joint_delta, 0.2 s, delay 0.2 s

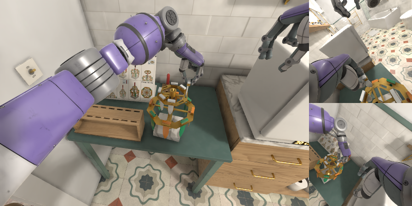R joints 89 53 -35 115 73 -103 33, 460 -221 1242, 0 0 -100, 97 25 0, 41, tips 15 19 124, 23 75 125, 7 75 126, -10 40 66. L joints 94 2 -58 40 92 -81 -60, 580 -58 1078, -1 -3 -100, 3 100 -3, 7, tips 16 -34 124, 24 -56 126, 7 -56 125, -10 -43 56. Torso joints 504. Base. Camera 123 12 1400, 70 10 -71, 14 -99 0

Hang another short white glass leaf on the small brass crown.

Rt500499500i500500500m500500500r500500500 L479503498510491517496493t501486495i498508497m499507497r500500500
